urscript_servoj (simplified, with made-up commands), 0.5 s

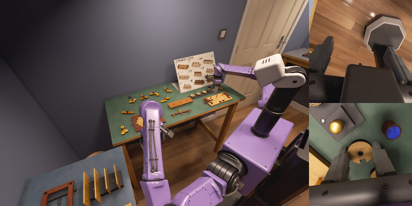R joints 143 65 30 84 80 100 -69, 506 -487 14, 0 0 -100, 72 -70 0, 42. L joints 166 78 52 115 10 -160 110, 350 360 192, 0 0 -100, 0 -100 0, 94. Torso joints 603. Base. Camera 32 585 748, 62 -48 -63, -65 -75 -7
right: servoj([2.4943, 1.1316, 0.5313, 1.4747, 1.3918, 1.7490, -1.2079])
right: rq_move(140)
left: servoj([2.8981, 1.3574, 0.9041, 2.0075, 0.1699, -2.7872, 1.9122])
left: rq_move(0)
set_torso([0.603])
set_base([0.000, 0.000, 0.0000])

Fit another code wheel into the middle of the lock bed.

right: servoj([2.5907, 1.1141, 0.5222, 1.4896, 1.3653, 1.8576, -1.0920])
right: rq_move(167)
left: servoj([2.9004, 1.3591, 0.9025, 2.0081, 0.1715, -2.7896, 1.9139])
set_base([0.000, 0.000, 0.0005])
